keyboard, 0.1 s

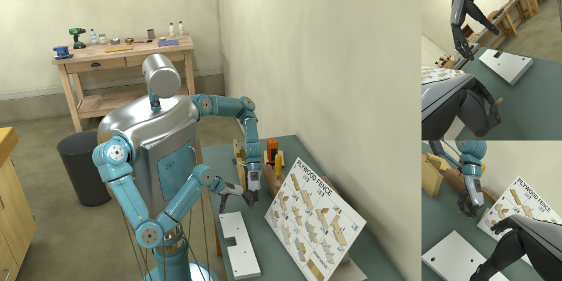R 24 936 1167, 4 100 3, 98 -5 18, 96, tips 15 -11 123, 24 104 125, 6 105 126. L 105 1017 1303, -1 100 -1, -2 1 100, 0, tips 18 -35 106, 19 -53 108, 6 -45 64. Base. Camera 1055, -4 47 88, 100 8 0

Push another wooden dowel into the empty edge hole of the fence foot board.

R> d4 r4 s2 i4 e2 x16 thumb 0 4 0 index 0 -4 0 middle 0 -4 0 L> r3 s6 k2 q4 j2
